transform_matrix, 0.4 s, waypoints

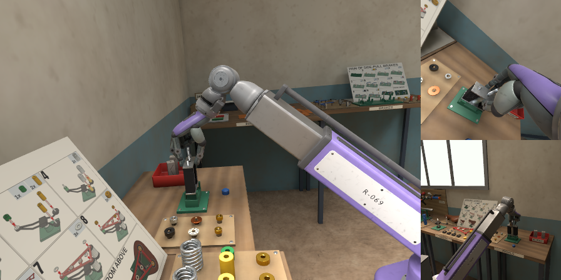R 553 -311 948, 0 1 -100, 95 -32 0, 24, tips 15 28 122, 24 66 123, 6 67 123, -8 29 65, -17 31 57. Base. Camera 632 365 1181, -20 -94 -26, -97 23 -9
matrix: 0.324 0.946 0.000 0.553 0.946 -0.324 0.005 -0.311 0.005 -0.001 -1.000 0.948; gripper: 0.024; thumb: 0.015 0.028 0.122; index: 0.024 0.066 0.123; middle: 0.006 0.067 0.123; ring: -0.008 0.029 0.065; little: -0.017 0.031 0.057
base: 0.000 0.000 0.000

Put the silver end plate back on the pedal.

matrix: 0.324 0.946 0.000 0.553 0.946 -0.324 0.006 -0.311 0.005 -0.002 -1.000 0.947; gripper: 0.034; thumb: 0.015 0.022 0.122; index: 0.024 0.072 0.123; middle: 0.006 0.073 0.123; ring: -0.008 0.028 0.068; little: -0.016 0.031 0.058
